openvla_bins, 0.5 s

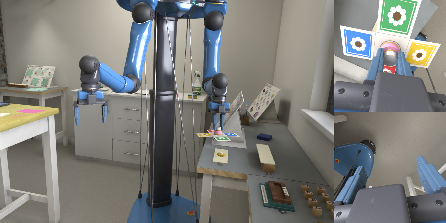R -308 38 1042, -4 97 22, -91 6 -42, 94. L 245 76 1245, -1 99 17, -99 1 -10, 25. Base. Camera 1318, 4 -97 -22

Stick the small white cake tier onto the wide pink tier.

128 128 128 128 128 128 255 107 144 131 137 129 133 60 128 128 128
